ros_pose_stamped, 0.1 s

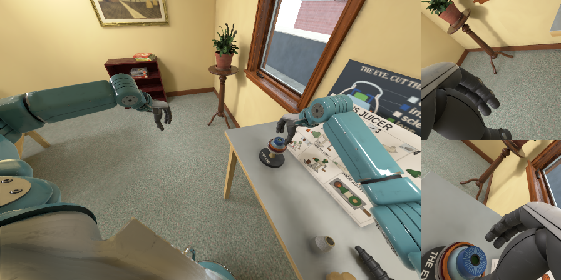R 648 -31 147, -1 0 -100, 89 45 -1, 59, tips 15 10 125, 21 84 126, 4 84 126. L 460 431 172, 0 1 -100, -98 -19 0, 32, tips 15 -23 125, 21 -70 125, 4 -70 125. Base. Camera 128 38 544, 63 33 -70, 46 -89 0
right_pose: {position: {x: 0.6480, y: -0.0308, z: 0.1472}, orientation: {x: -0.523, y: -0.852, z: 0.001, w: 0.005}}
right_gripper: {position: 0.0588}
right_thumb: {thumb_x: 0.0153, thumb_y: 0.0102, thumb_z: 0.1249}
right_index: {index_x: 0.0210, index_y: 0.0839, index_z: 0.1262}
right_middle: {middle_x: 0.0038, middle_y: 0.0842, middle_z: 0.1257}
left_pose: {position: {x: 0.4600, y: 0.4313, z: 0.1722}, orientation: {x: -0.771, y: 0.636, z: 0.001, w: 0.003}}
left_gripper: {position: 0.0316}
left_thumb: {thumb_x: 0.0149, thumb_y: -0.0232, thumb_z: 0.1247}
left_index: {index_x: 0.0212, index_y: -0.0696, index_z: 0.1254}
left_middle: {middle_x: 0.0038, middle_y: -0.0699, middle_z: 0.1251}
base: {forward: 0.0000, left: 0.0000, turn_left: 0.000}

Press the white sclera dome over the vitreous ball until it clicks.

right_pose: {position: {x: 0.6561, y: -0.0586, z: 0.1885}, orientation: {x: -0.588, y: -0.809, z: 0.000, w: 0.005}}
right_gripper: {position: 0.0890}
right_thumb: {thumb_x: 0.0152, thumb_y: -0.0075, thumb_z: 0.1239}
right_index: {index_x: 0.0210, index_y: 0.1015, index_z: 0.1252}
right_middle: {middle_x: 0.0038, middle_y: 0.1017, middle_z: 0.1252}
left_pose: {position: {x: 0.4600, y: 0.4313, z: 0.1721}, orientation: {x: -0.771, y: 0.636, z: 0.001, w: 0.003}}
left_thumb: {thumb_x: 0.0150, thumb_y: -0.0226, thumb_z: 0.1247}
left_index: {index_x: 0.0212, index_y: -0.0692, index_z: 0.1254}
left_middle: {middle_x: 0.0039, middle_y: -0.0700, middle_z: 0.1253}
base: {forward: -0.0002, left: -0.0001, turn_left: 0.000}
